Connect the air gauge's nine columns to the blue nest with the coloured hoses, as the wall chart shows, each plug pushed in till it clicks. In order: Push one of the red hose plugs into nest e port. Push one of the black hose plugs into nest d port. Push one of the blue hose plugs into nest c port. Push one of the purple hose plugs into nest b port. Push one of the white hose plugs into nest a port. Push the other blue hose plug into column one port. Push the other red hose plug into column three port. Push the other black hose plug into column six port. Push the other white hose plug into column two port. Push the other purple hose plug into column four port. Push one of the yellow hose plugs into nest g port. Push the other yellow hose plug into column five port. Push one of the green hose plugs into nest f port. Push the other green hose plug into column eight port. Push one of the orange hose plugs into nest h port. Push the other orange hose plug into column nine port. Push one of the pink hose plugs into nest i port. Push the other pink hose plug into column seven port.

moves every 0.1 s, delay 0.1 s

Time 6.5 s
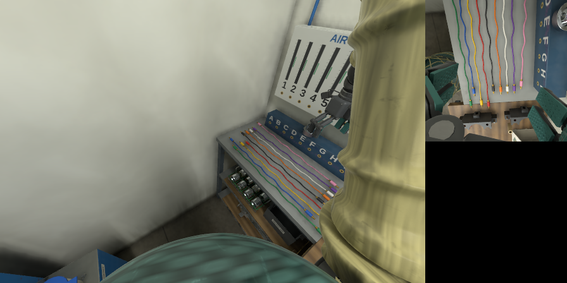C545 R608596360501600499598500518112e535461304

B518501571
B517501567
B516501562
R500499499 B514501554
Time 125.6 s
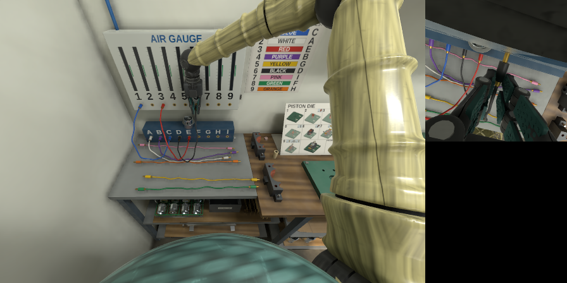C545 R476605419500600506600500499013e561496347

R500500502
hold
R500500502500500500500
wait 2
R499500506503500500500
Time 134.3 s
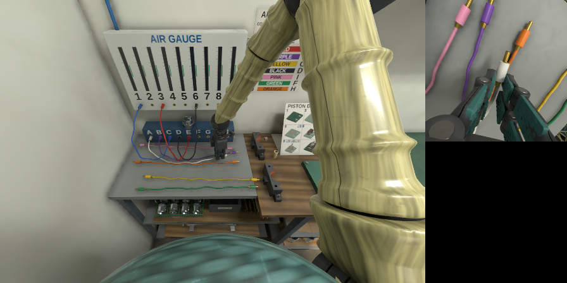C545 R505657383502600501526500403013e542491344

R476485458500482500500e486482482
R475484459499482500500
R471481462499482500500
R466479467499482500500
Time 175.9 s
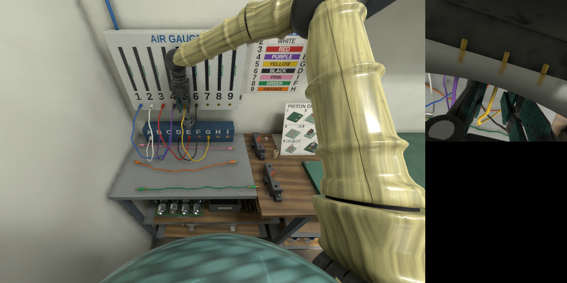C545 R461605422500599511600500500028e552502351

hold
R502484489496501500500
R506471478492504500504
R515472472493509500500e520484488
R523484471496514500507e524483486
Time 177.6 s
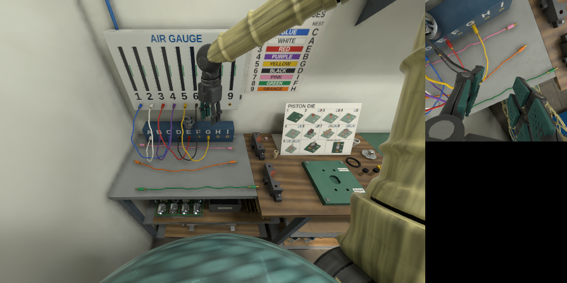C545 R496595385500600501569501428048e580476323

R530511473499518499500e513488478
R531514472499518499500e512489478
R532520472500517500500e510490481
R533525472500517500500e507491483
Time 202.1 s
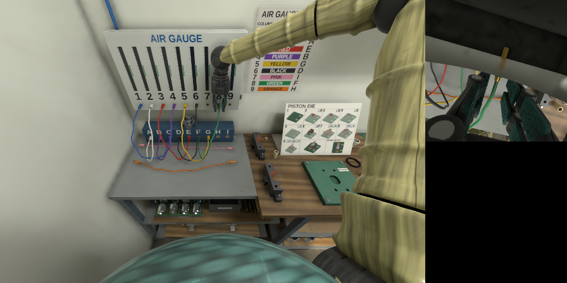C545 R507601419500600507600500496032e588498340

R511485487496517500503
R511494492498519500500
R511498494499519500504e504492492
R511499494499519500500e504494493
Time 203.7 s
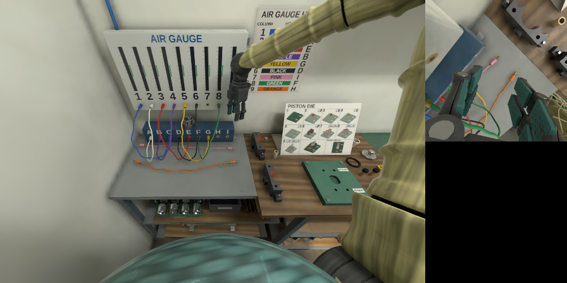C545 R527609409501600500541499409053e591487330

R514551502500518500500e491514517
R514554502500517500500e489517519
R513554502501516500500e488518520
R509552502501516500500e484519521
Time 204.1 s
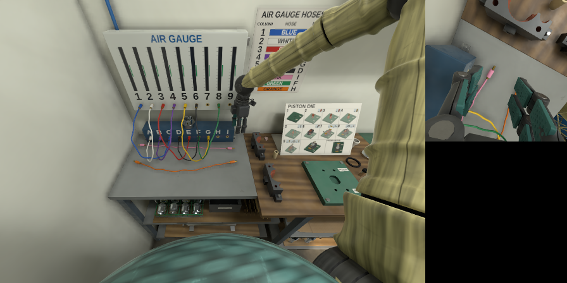C545 R533632410500600499515499401053e588493337

R501549502500515500500e479520522
R486539501500511500500e473517521
R473528500501507500500e469512517
R472514499e474507511
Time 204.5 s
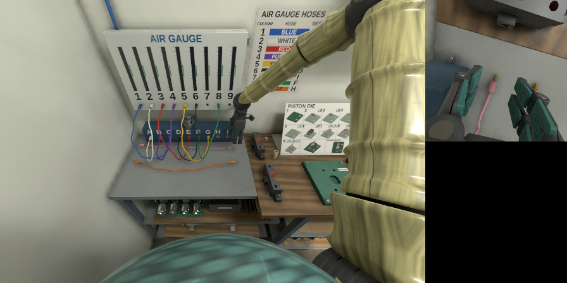C545 R531651410500600499496499400053e579501346

R480505499
R490500500
hold
R500500500
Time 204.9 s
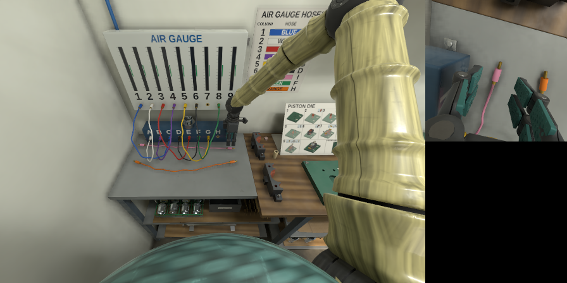C545 R524654411500600500495500400053e571503350

hold
hold
hold
R500507499500501500472
R500516499500501500466
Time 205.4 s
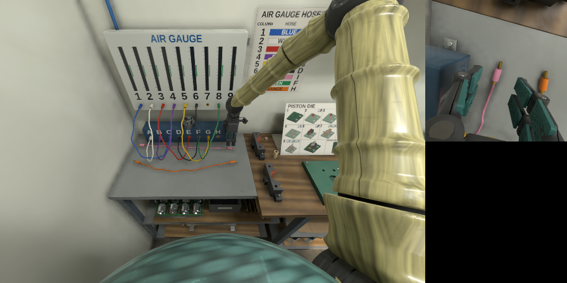C545 R524654411500600500495500400053e571503350

R500524499
R499527500e494517512
R499525500e495517511
R500521499e495514509
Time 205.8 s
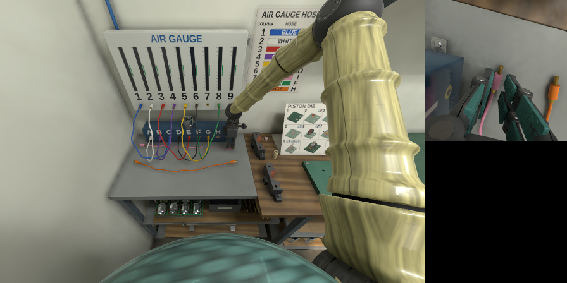C545 R524664410500600499494499400019e569508353

R500512499
hold
hold
R500499500500500500481
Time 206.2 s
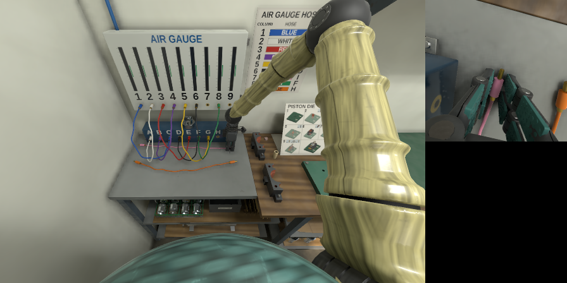C545 R524669410500600500494500400019e567512356

R500500500
hold
hold
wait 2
R510494495500501500500
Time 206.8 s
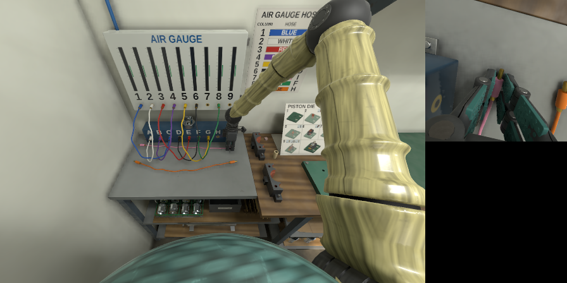C545 R524669410500600499494499400014e567512356

R521489490
R530490486500502500500
R536496484500502500500e525491489
R538499484500502500500e527493489
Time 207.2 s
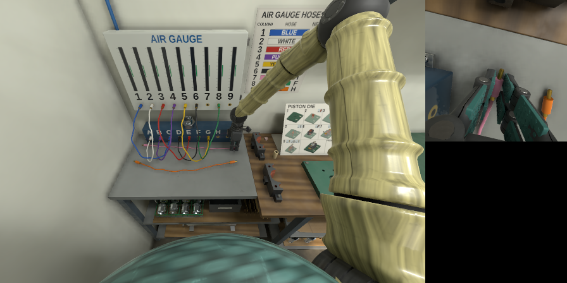C545 R532666407500600500492500400014e572508352

R536501484499503500500e524494489
R529505487e515498494
R519509491500501499512e508503499
R509507496e503502501
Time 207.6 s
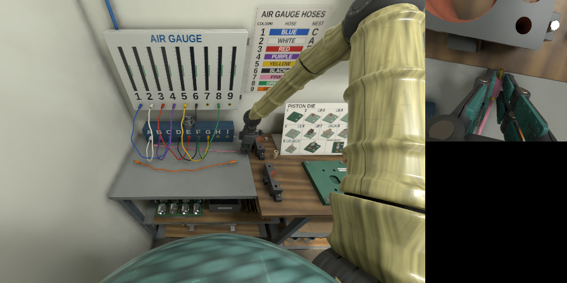C545 R547666400500600499489499401014e582505348

hold
hold
hold
hold
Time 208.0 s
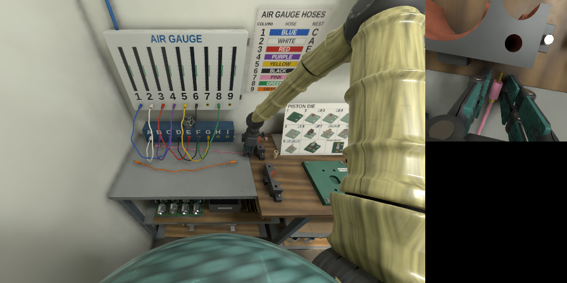C545 R549668399500600500488500401026e583506348

hold
R500483500500500500503
R499466499500500500504
R496455494500498500500e513473477
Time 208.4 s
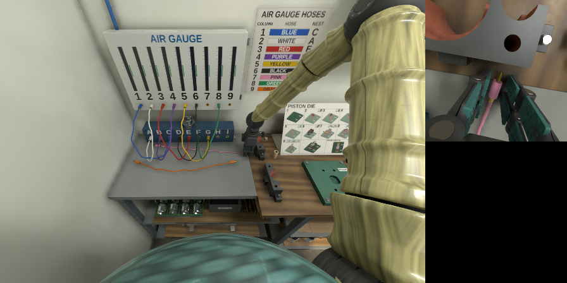C545 R549666398500600499488499401028e583504347

R493457489500495500509e513474476
R489469482500490500500e507479480
R483484476499486500511e500485487
R478498473499485500500e491492496
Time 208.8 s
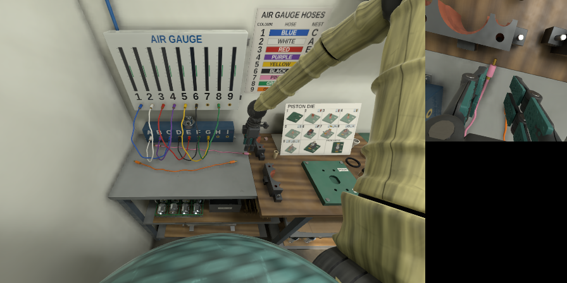C545 R547649395500600500496500400039e587493338

R474508474500485500505e483497504
R469512479500488500500e476501509
R466510486499493500500e472502511
R465507493499497500500e471503511
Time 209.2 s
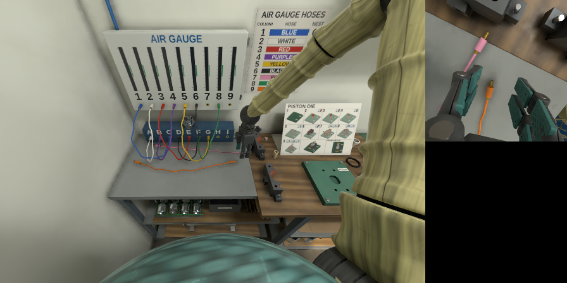C545 R536651384500600500517500401054e580491338

R467505497500499500500e474503509
R473503499
R481502499
R490501500
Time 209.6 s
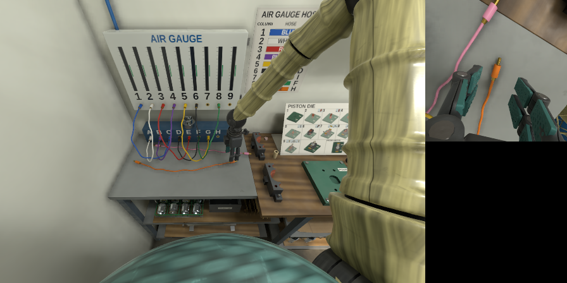C545 R522653382501600500520499402054e569492342

hold
hold
hold
R500511499500499500483
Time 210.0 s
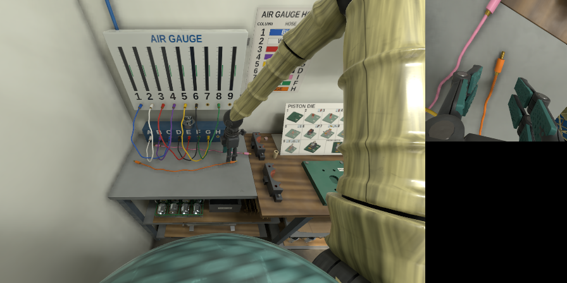C545 R519653382500600500520499402054e566492342

R500523499500498500471
R500527499e489517514
R500525500500499500495
R500521499
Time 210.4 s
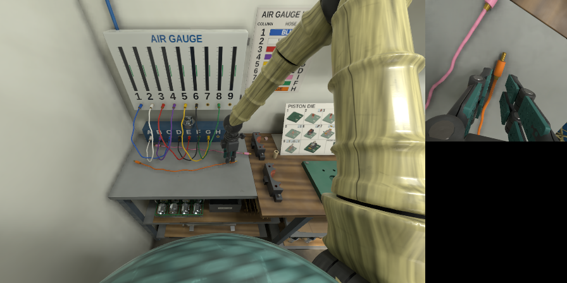C545 R520661382501600499522499402025e563496346

R500516499
R499509500
hold
R500500500
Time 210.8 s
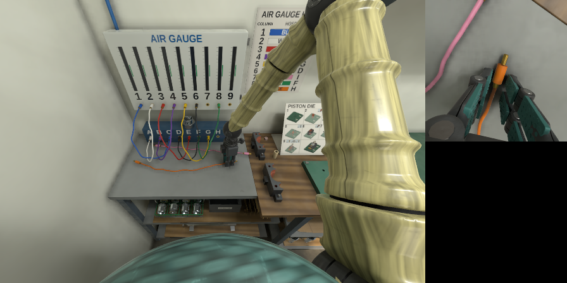C545 R520668382500600499522499402024e559501350

R501500499500500500476
hold
hold
R499499500
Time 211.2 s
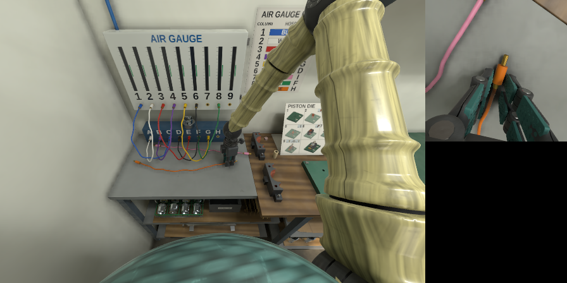C545 R520668382500600499522499402014e559501350

hold
hold
R500500500
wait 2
R500483500
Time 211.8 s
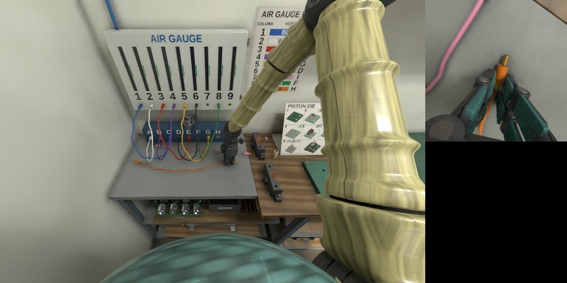C545 R520668382500600499522499402013e559501350

R501466500e522480484
R508459499e532477479
R518464499e535480478
R530472499e540484478
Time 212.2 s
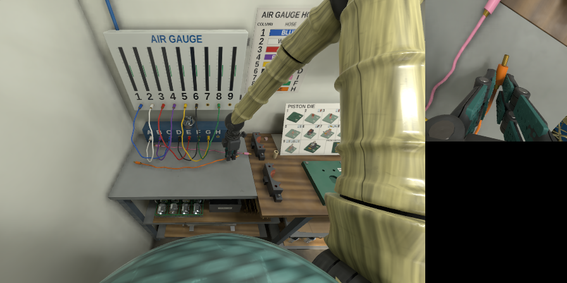C545 R522655382500600500522500402013e566494345

R537476496499501500500e542486477
R530470487500503500500e534479471
R517460477500504500500e523471464
R506454471500505499500e515467460
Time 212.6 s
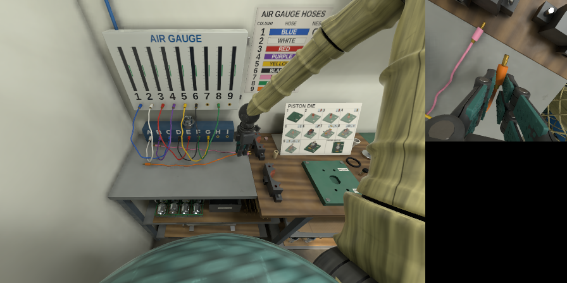C545 R535643378499600500519500402013e582486333

R500454469499505499500e513469458
R499455470499505499500e512472457
R500455470499505500500e515474454
R498454471499505500500e516476454
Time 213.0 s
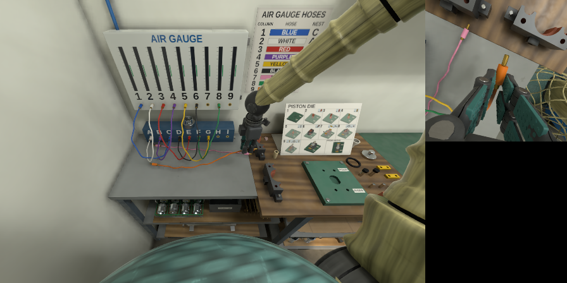C545 R536623366500600500512500401013e589472314

R496453471499505500500e515479454
R492452474499505499500e512481454
R489452476499504499500e510484456
R486452480499504500500e508486460
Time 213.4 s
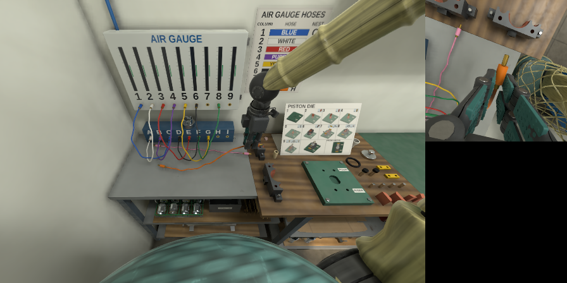C545 R534603354500600500505500400013e595463294

R482452483499503500500e520497471
R477452486499502500500e534511488
R475453491499502500500e534517500
R472454495e519511505
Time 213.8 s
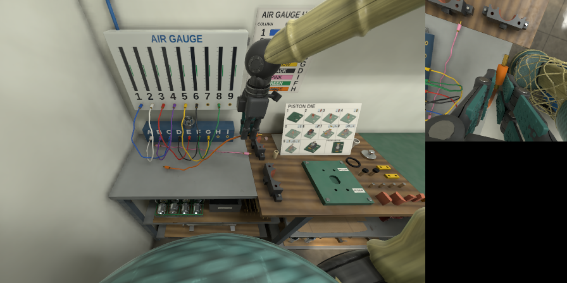C545 R526582348500600500501500400013e603461281

R468455497e499500502
R464456498500500500500e485491498
R462457499e479489498
R462459501e475488500
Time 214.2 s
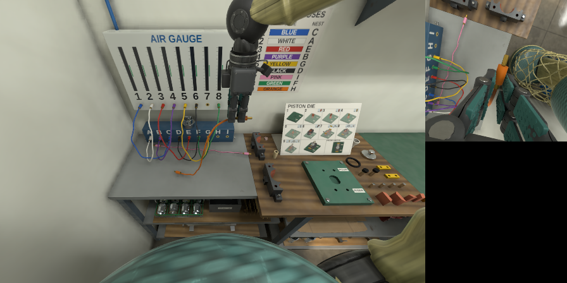C545 R513563346501600500500500400013e605462281

R461462503e472488502
R456469505e466488507
R450475506e460489511
R447482508e456491514
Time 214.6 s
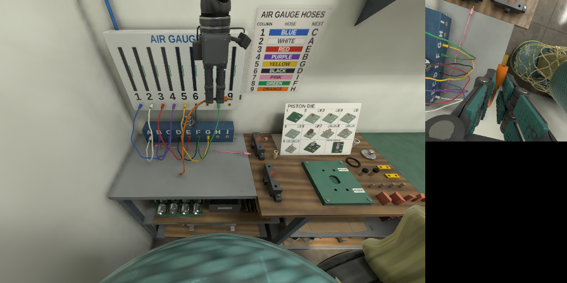C545 R495548348501600500500500400013e592457282

R447487510e455494516
R448491510e455496516
R448493508e455497515
R448495505e456498513
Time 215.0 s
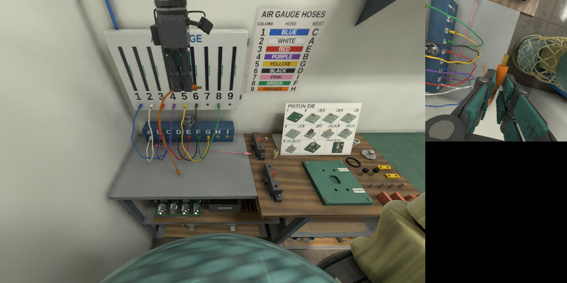C545 R473542352501600499500499400013e572453288

R448498503e457500512
R450500503e458502512
R450500503e458503511
R450500502e458504510
